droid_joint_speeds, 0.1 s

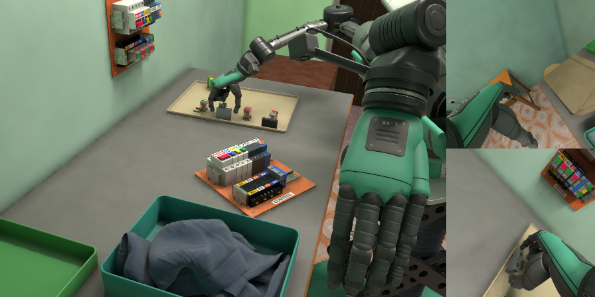R joints 133 84 -128 123 57 -60 59, 509 -342 46, 0 0 -100, 98 -20 0, 39, tips 15 10 124, 15 84 126, 7 44 74, -10 40 66, -21 40 59. L joints 130 78 -80 86 55 -111 55, 471 577 326, -1 1 -100, -42 -91 -1, 96, tips 15 12 123, 21 -106 124, 4 -106 125, -13 -107 122, -28 -104 102. Torso joints 167. Base. Camera 641 903 628, -9 -86 -50, -100 8 4

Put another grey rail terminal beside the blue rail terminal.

[-0.10, -0.04, -0.03, -0.01, -0.11, 0.09, 0.10, 0.65, 0.000, 0.015, 0.000, 0.000, -0.015, 0.000, 0.000, 0.000, 0.000, 0.000, 0.000, 0.000, 0.000, 0.000, 0.000, 0.00, 0.00, 0.00, 0.00, 0.00, 0.00, 0.00, 0.00, 0.000, 0.000, 0.000, 0.000, 0.000, 0.000, 0.000, 0.000, 0.000, 0.000, 0.000, 0.000, 0.000, 0.000, 0.000, 0.000, 0.000, 0.000, 0.00]
